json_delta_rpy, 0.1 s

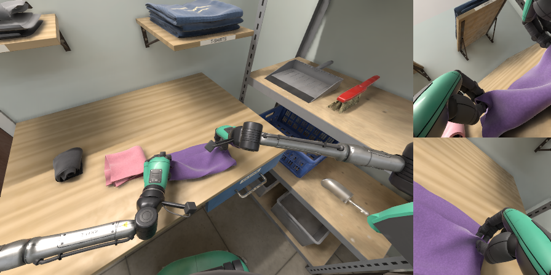R 483 -160 841, 9 1 -100, 99 12 9, 0, tips 15 44 122, 22 59 125, 4 58 125, -12 52 122, -27 55 109. L 452 42 837, 67 -11 -74, -73 12 -68, 0, tips 14 -48 121, 19 -61 127, 4 -55 125, -13 -51 122, -28 -53 110. Base. Head -12 42. Camera 125 -18 1318, 65 -16 -74, -21 -98 2

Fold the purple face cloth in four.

{"right": {"position": {"x": 3.1, "y": 0.2, "z": -3.3}, "rotation": {"roll": -0.2, "pitch": -0.3, "yaw": 0.0}, "little": {"little_x": -0.4, "little_y": -1.3, "little_z": 0.0}}, "left": {"position": {"x": 1.4, "y": 0.6, "z": -0.5}, "rotation": {"roll": 0.0, "pitch": -0.6, "yaw": 0.0}}}
